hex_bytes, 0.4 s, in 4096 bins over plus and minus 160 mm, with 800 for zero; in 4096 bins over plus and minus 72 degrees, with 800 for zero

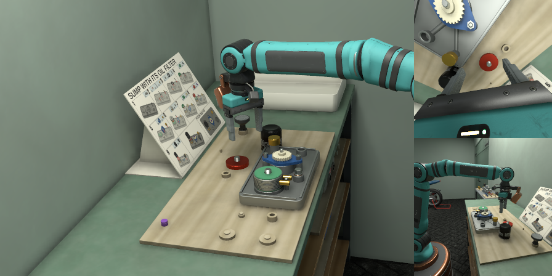R 49 657 1488, 1 100 0, -85 0 -53, 84. Camera 788, -4 41 91, 100 10 0

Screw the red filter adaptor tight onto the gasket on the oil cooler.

6C78169EE8007FB5653C2
